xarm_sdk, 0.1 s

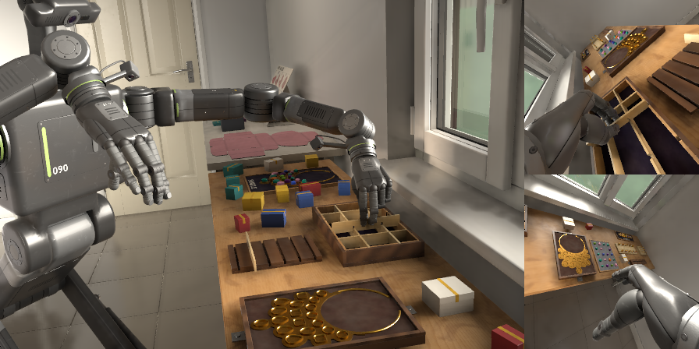R 486 -130 257, 0 0 -100, 100 0 0, 96, tips 15 -12 123, 21 106 124, 4 106 125, -13 107 122, -28 104 102. L 624 361 51, 7 -6 -100, -65 76 -9, 0, tips 16 -39 124, 24 -53 125, 6 -52 125, -10 -43 56, -22 -42 51. Base. Camera 1087 -567 466, -60 75 -28, 79 61 -8
right.set_servo_cartesian([486.4, -130.4, 257.3, -179.7, 0.1, 90.0])
right.set_gripper_position(850)
right.move_thumb(14.9, -12.0, 123.1)
right.move_index(21.1, 105.6, 124.2)
right.move_middle(3.9, 106.3, 125.3)
right.move_ring(-12.5, 106.7, 121.6)
right.move_little(-28.2, 104.3, 102.2)
left.set_servo_cartesian([623.9, 361.4, 51.2, -174.7, 0.4, -139.5])
left.set_gripper_position(0)
left.move_thumb(15.5, -39.3, 123.8)
left.move_index(24.1, -53.5, 125.0)
left.move_middle(5.6, -52.2, 125.1)
left.move_ring(-10.2, -42.5, 56.1)
left.move_little(-21.8, -41.7, 50.6)
base.move(0.0, 0.0, 0.0)

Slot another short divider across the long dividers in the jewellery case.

right.set_servo_cartesian([486.3, -130.3, 257.4, -179.7, 0.1, 90.0])
left.set_servo_cartesian([624.1, 361.1, 51.9, -174.7, 0.5, -139.5])
left.move_thumb(15.9, -60.4, 114.8)
left.move_index(21.7, -44.1, 121.1)
left.move_middle(5.1, -42.1, 119.7)
left.move_ring(-10.6, -42.0, 55.8)
left.move_little(-21.4, -41.7, 50.5)
base.move(0.0, 0.1, 0.0)
